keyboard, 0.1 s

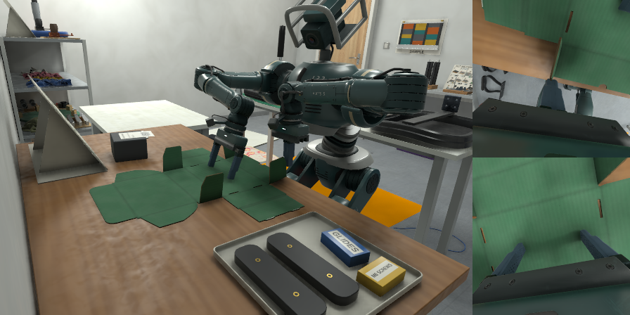R -37 382 944, -29 94 -20, -56 0 83, 110. L 169 339 909, 4 100 -3, -56 5 83, 0. Base. Camera 399, 1 34 94, 100 -3 0

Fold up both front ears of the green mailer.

L> a6 r6 s4
